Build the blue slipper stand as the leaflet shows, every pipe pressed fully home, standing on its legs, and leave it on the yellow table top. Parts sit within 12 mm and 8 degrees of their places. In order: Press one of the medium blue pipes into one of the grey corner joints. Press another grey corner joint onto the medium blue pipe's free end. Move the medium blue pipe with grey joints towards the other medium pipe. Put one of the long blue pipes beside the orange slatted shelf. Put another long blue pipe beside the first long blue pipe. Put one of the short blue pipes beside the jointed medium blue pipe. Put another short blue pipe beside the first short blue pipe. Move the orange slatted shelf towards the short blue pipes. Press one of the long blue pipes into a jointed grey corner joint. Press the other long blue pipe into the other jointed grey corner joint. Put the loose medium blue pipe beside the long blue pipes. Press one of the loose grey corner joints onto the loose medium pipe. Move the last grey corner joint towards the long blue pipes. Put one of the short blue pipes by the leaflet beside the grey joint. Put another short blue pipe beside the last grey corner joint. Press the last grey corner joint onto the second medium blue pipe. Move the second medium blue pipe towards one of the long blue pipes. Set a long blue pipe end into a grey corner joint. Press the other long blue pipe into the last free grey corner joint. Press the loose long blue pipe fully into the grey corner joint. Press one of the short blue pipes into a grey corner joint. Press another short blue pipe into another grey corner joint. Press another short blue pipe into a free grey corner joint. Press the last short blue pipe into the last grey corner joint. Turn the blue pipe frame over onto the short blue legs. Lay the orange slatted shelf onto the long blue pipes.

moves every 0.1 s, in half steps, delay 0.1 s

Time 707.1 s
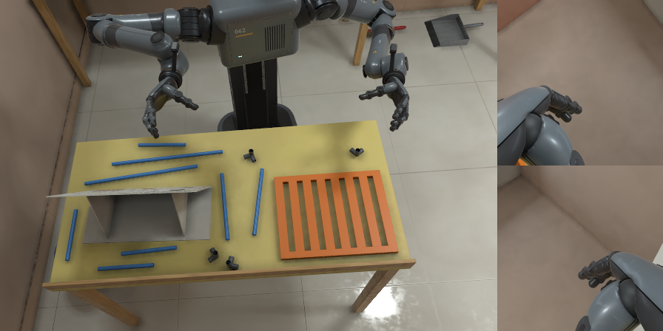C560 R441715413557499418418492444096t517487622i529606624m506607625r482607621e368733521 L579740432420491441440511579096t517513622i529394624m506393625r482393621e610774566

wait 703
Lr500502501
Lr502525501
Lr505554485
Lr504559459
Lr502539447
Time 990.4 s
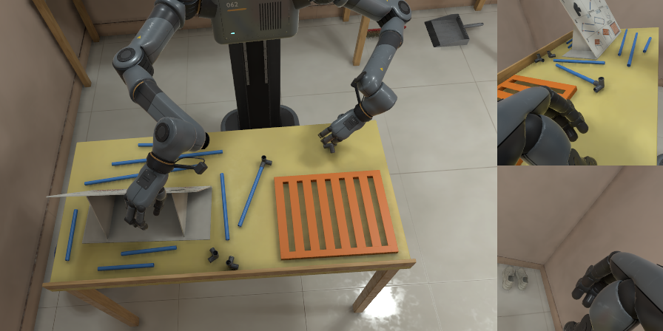C560 R426730350481596480439473425029t517524623i526570625m506569624r487540567e409713457 L551794452468589532570500571031t517477624i526429625m506430624r487460567e612750538

L500496500
hold
hold
Lt500501500i500498500
Lt500509501i501490502m500507496
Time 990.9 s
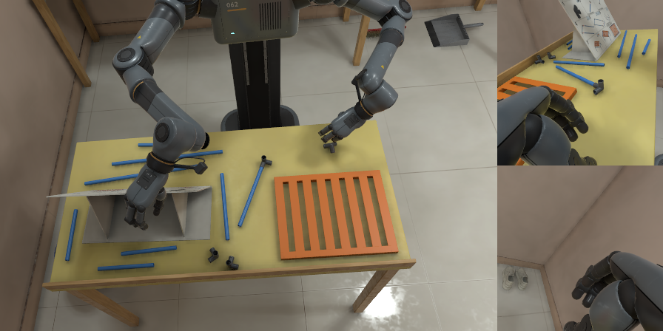C560 R426730350481596480439473425029t517524623i526570625m506569624r487540567e409713457 L551793452468589532570500571031t517477624i526429625m506430624r487460567e612750538

Lt500521501i502480502m500519480
Lt500529499i503471499m500525462
Lt500527497m500517459
Li501486497m500505476
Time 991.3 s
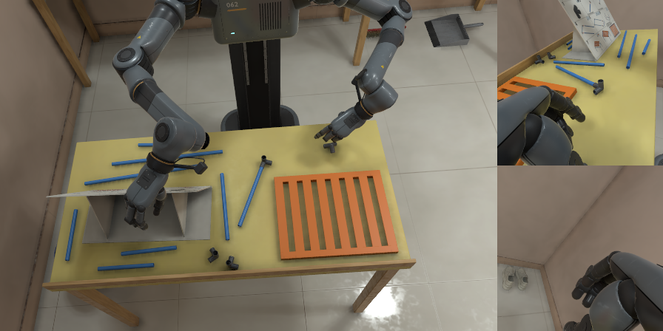C560 R426730350481596480439473425029t517524623i526570625m506569624r487540567e409713457 L551794452468589532570500571060t517505624i528400625m506455588r487460567e612750538

Lm500502491
Lm500501495
hold
hold
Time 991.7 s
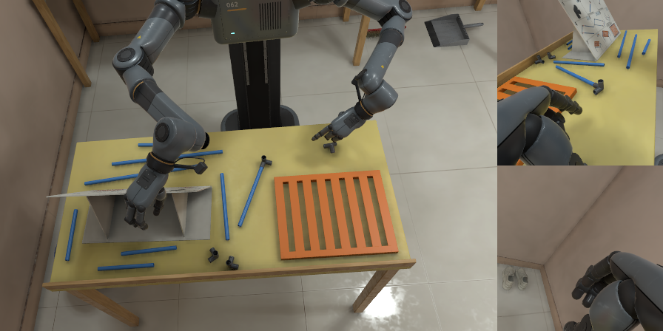C560 R426730350481596480439473425029t517524623i526570625m506569624r487540567e409713457 L551794452468589532570500571070t517512622i529395624m506456576r487460567e612750538

hold
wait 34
L502500491497498497500t500489502i499508501
L505500480494496495500t500484502i499514501
L508500461488492492500t500483501i499514500
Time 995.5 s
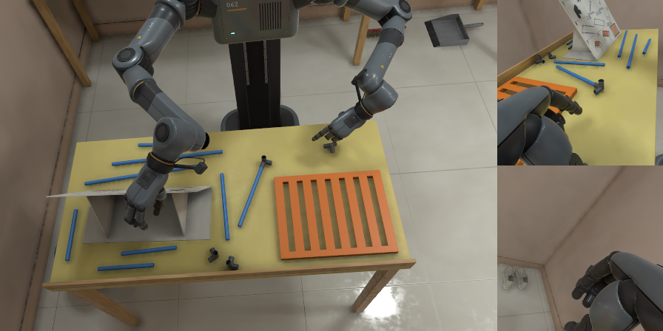C560 R426730350481596480439473425029t517524623i526570625m506569624r487540567e409713457 L552794451468590530570500572062t517507623i528400625m506456575r487460567e612750537

L510502444484490488500t500488500i499512500
L509504439479486484500t500489500i499512500
L509504441475484480500t500487500i499513500
L506502460475484477500t500486500i499512500
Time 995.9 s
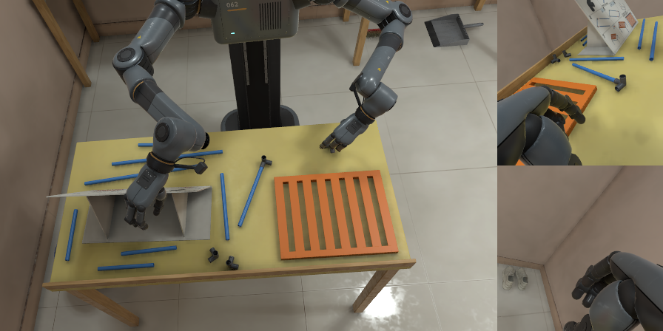C560 R426730350481596480439473425029t517524623i526570625m506569624r487540567e409713457 L554795439475596516564503577036t517490624i527417625m506456575r487460567e612751533

L500500479476484476500i499511500
L496500496476482476500t500494500i500505500
L492500506477484477500t500501500i500504500
L491502510479484476500t500502500i500501500
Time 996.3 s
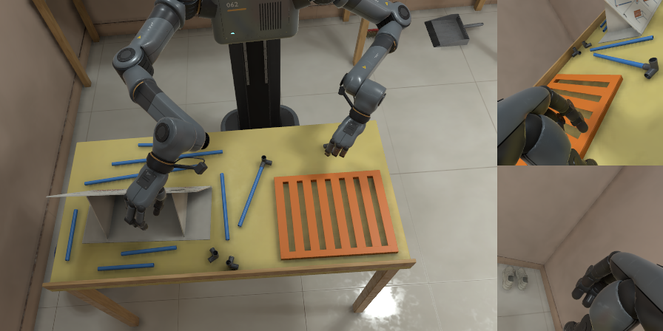C560 R426730350481596480439473425029t517524623i526570625m506569624r487540567e409713457 L555795434492600497554507584019t517478624i526429625m506456575r487460567e610753537

L489502512479484476500t500498499i499505499m500500499r500500499
L488502519479484476500t500498500i500501500m500499500r500499500
L487504529479484476500t500496499i500503499m500500499
L484508548479484473500t500499500i500498500m500500501r500500501
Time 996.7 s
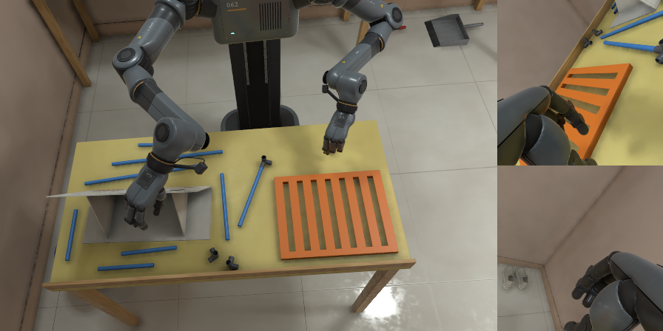C560 R426730350481596480439473425029t517524623i526570625m506569624r487540567e409713457 L553795437510598482545512588017t517478623i525432625m506456575r487460566e605760544

L481512563481484473500
L480512571484486475500i500498501
L483512568487488478500
L489508552491492484500
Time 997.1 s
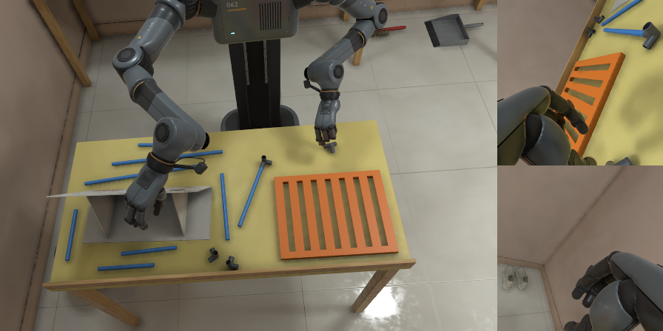C560 R426730350481596480439473425029t517524623i526570625m506569624r487540567e409713457 L550797450530591472538516591017t517477623i526430625m506456575r487460567e595765559

L493506532494494489500
L496504513
L500502503
L500502500501500499500
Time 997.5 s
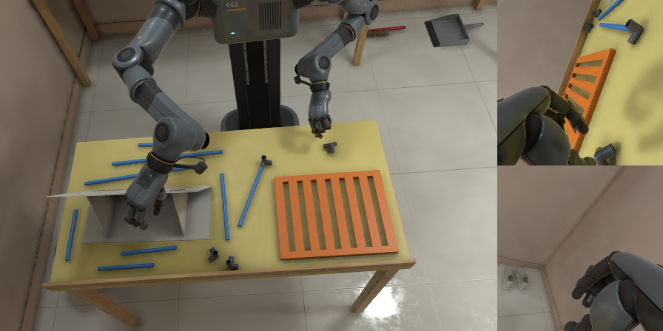C560 R426730350481596480439473425029t517524623i526570625m506569624r487540567e409713457 L549798455537588469535517592017t517477623i526431625m506456575r487460567e593766564

hold
hold
L501506496500494500500
L502512491500488500500
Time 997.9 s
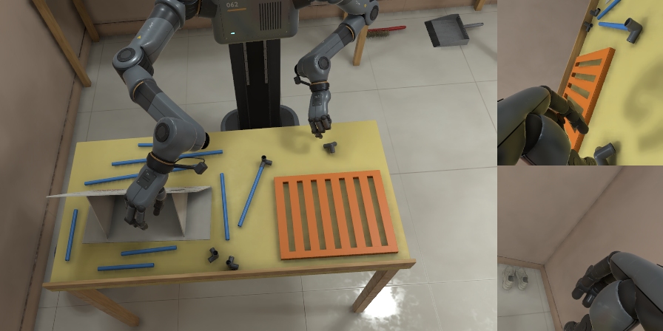C560 R426730350481596480439473425029t517524623i526570625m506569624r487540567e409713457 L549798455538588470535517592017t517477623i526431625m506456575r487460567e592766563

L502520489500480500500
L503524484500474500500
L502526483500474500500e462534477
L501526484500476500500e466528478
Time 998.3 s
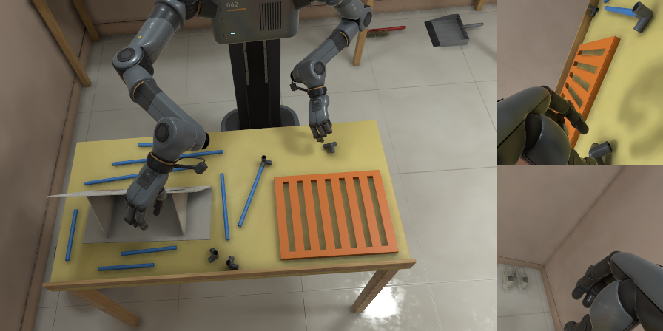C560 R426730350481596480439473425029t517524623i526570625m506569624r487540567e409713457 L550803453542588477519517597017t517477623i526431625m506456575r487460567e584773560

L505524488500482500500
L507518493
L507516495500498500500
L507516498
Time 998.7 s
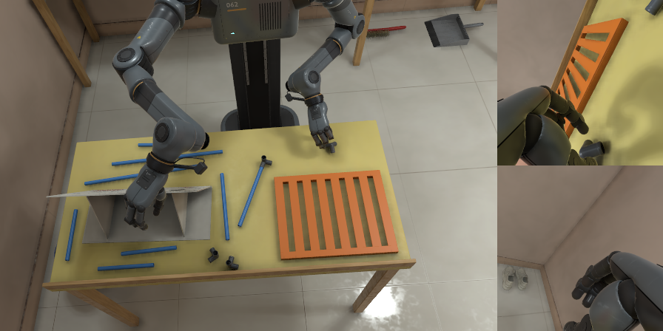C560 R426730350481596480439473425029t517524623i526570625m506569624r487540567e409713457 L550808451544588481509516598017t517477623i526431625m506456575r487460567e581776558

L507514498
L507514498
L504512498
L503508500
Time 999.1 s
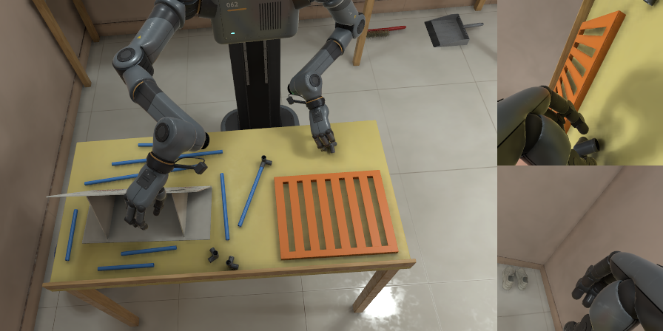C560 R426730350481596480439473425029t517524623i526570625m506569624r487540567e409713457 L552811450544588481509516598017t517477623i526431625m506456575r487460567e582775558

L503504500
hold
hold
hold
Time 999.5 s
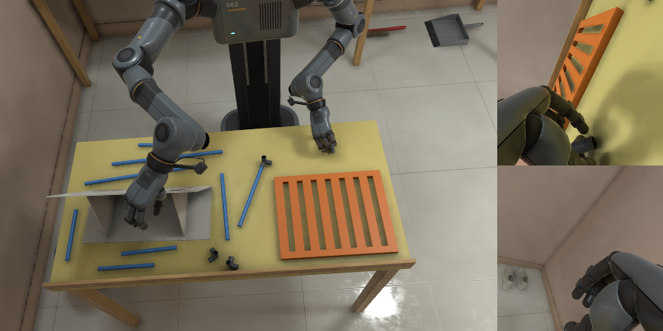C560 R426730350481596480439473425029t517524623i526570625m506569624r487540567e409713457 L552812450544588481509516598017t517477623i526431625m506456575r487460567e582775558

Lt500496500i499506500
hold
Lt500496501i499506500
Lt500497501i499506500
Lt500496500i499506500
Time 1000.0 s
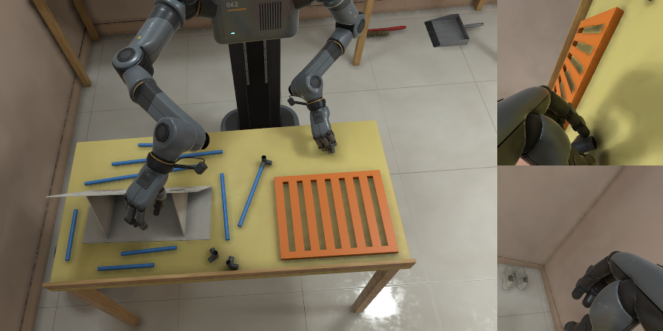C560 R426730350481596480439473425029t517524623i526570625m506569624r487540567e409713457 L552811450544588481509516598009t517473624i525438625m506456575r487460567e582775558

Lt500494500i499506500
Lt500494500i499507500
Lt501496499i500505498m500500499r500500499
Lt501492497i499509496m500500497r500500498
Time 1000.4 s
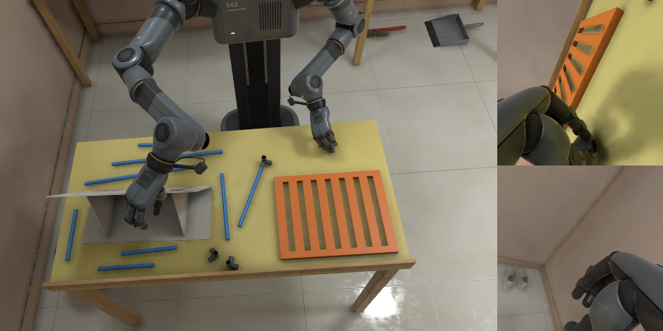C560 R426730350481596480439473425029t517524623i526570625m506569624r487540567e409713457 L552811450544588481509517598004t516470625i524442626m506456575r487460567e582775558

Lt502487496i499513494r500500497
Lt502486496m500500497r500500497
Lt503485496i499513495m500500497r500500497
Lt503486496m500500497r500500497
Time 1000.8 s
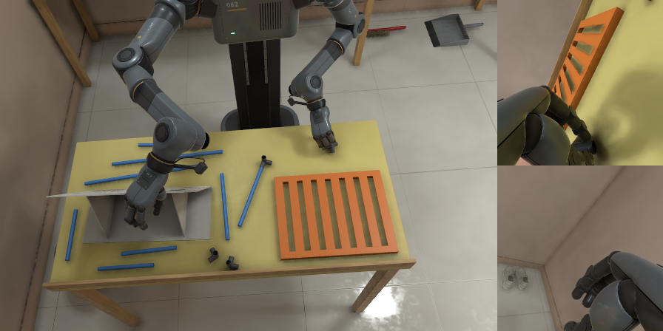C560 R426730350481596480439473425029t517524623i526570625m506569624r487540567e409713457 L552812450544588481509516598003t515469624i524443625m506456571r487460563e582775558

Lm500500497r500500497
Lm500500497r500500497
L500498500500500503500
L501496499502500507500i499514495m500500497r500499497
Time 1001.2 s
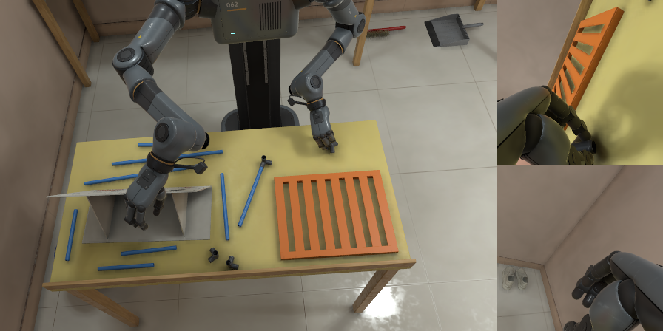C560 R426730350481596480439473425029t517524623i526570625m506569624r487540567e409713457 L552811450543588481509516598003t515469623i524443625m506456568r487460560e582775559

L504496498504498514500
L508492497507498522500t504487496m500500497
L511490497510500528500r500499499
L511492497512500532500
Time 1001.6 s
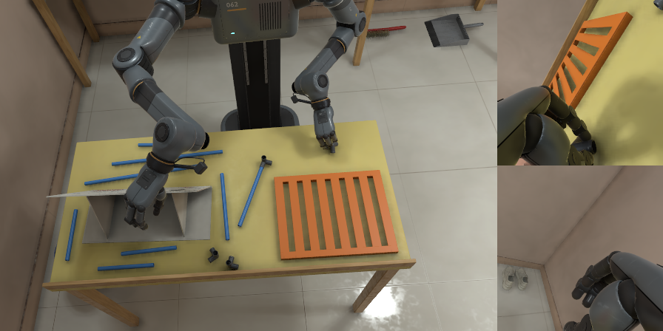C560 R426730350481596480439473425029t517524623i526570625m506569624r487540567e409713457 L553810449529595486506513599003t516469623i524443625m506456564r487458557e583774559

L513492498510500533500
L513492498510500533500e524484500
L511494497510500533500e525484499
L512494495510500533500
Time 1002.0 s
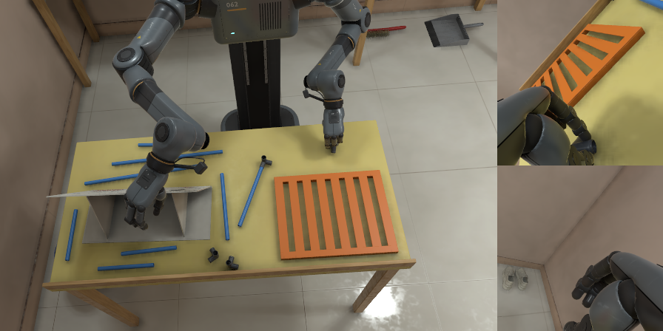C560 R426730350481596480439473425029t517524623i526570625m506569624r487540567e409713457 L555809449505600494504506600003t516469623i524443625m506456564r487458557e588771559

L514494496510500533500
L514496496510500533500
L514498496510500533500
L514498496510498533500
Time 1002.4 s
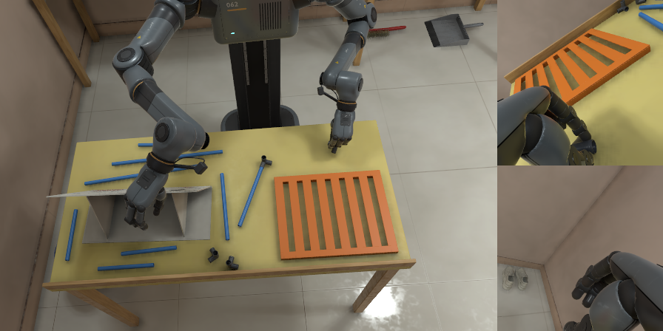C560 R426730350481596480439473425029t517524623i526570625m506569624r487540567e409713457 L557808448480598502504499600003t516469623i524443625m506456564r487458557e592768558

L514498496510498533500
L514498496510500533500
L512500495510500533500
L514500494510500533500
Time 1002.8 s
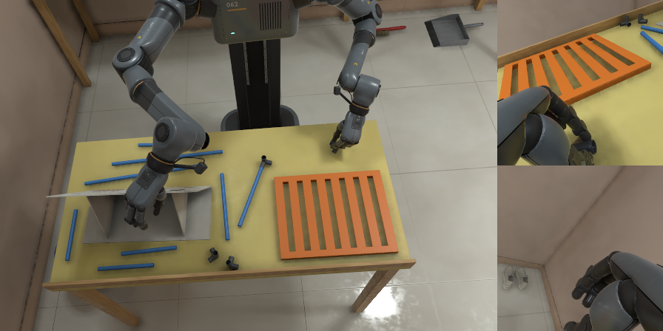C560 R426730350481596480439473425029t517524623i526570625m506569624r487540567e409713457 L559808448456590509505492600003t516469623i524443625m506456564r487458557e596766557

L515502495510500533500
L514502496510500533500
L513504498512500532500
L511506497512500532500
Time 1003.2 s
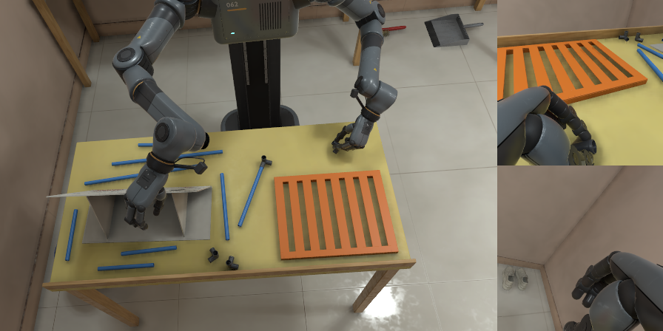C560 R426730350481596480439473425029t517524623i526570625m506569624r487540567e409713457 L561808447436575516508486599003t516469623i524443625m506456564r487458557e597766554

L512506495509498532500
L514506496509498529500
L513506498508500524500
L511506497504500514500
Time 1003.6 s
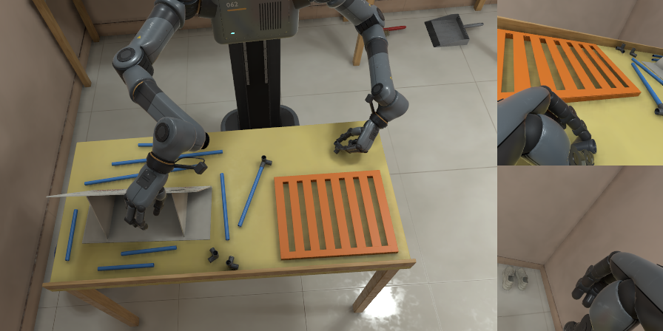C560 R426730350481596480439473425029t517524623i526570625m506569624r487540567e409713457 L563808446421558520511481598003t516469623i524443625m506456564r487458557e596768550

L512506495502500507500
L514506496501500501500
L511506499
L508506500
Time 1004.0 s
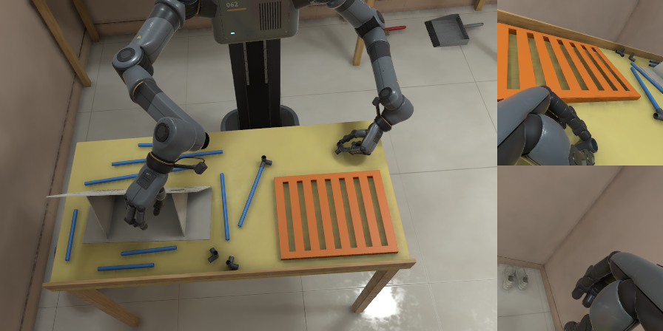C560 R426730350481596480439473425029t517524623i526570625m506569624r487540567e409713457 L566809445419556520511481598003t517469623i524442625m506456564r487458557e596768548

Lt501493498i499508497
Lt499500500i500501500
Lt500501500i500499500
Lt500502500i500499500
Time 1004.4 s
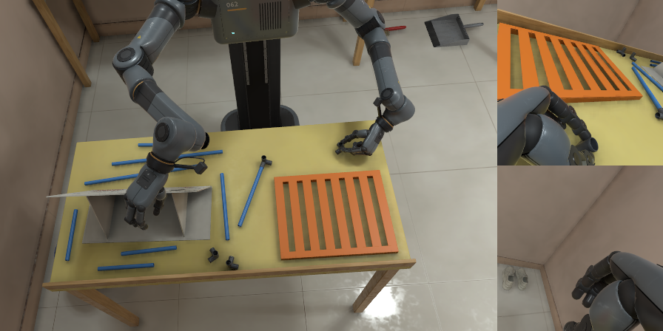C560 R426730350481596480439473425029t517524623i526570625m506569624r487540567e409713457 L566809445420556520511481597005t517470624i525441626m506456564r487458557e596768548

Lt500502500i500498500
L500500500t500502500i500498500
Lt500507500i501490499m500500504r500501503
Lt500510500i501488499m500500506r500501505
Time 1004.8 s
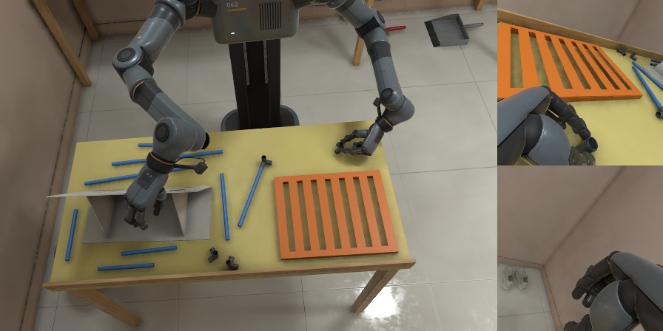C560 R426730350481596480439473425029t517524623i526570625m506569624r487540567e409713457 L566810445420556520511481597010t517473624i525437626m506456565r487458558e596768548

Lt500507500m500500506r500501505
Lt500502500i500496500m500500506r500501506
Lm500500505r500501505
hold
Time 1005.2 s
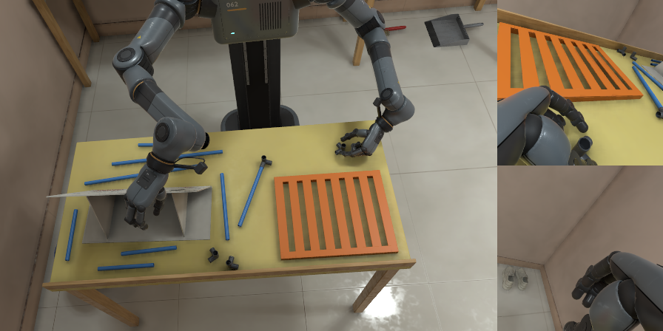C560 R426730350481596480439473425029t517524623i526570625m506569624r487540567e409713457 L566810445420556520511481597021t517479624i526428625m506456573r487460565e596768548

hold
hold
L504488498
L508474497
L513460498
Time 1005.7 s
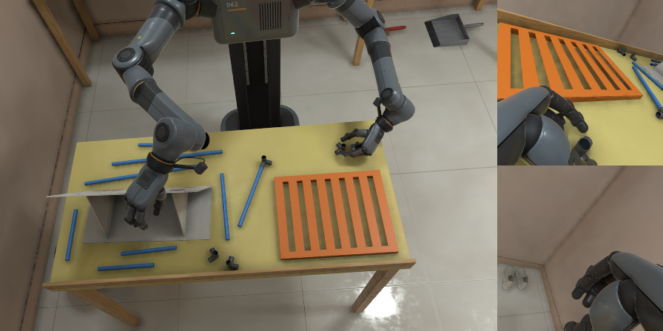C560 R426730350481596480439473425029t517524623i526570625m506569624r487540567e409713457 L567808445420556520511481597020t517479624i526428625m506456574r487460566e597767548

L517450496
L518446495
L518446495
L514456496
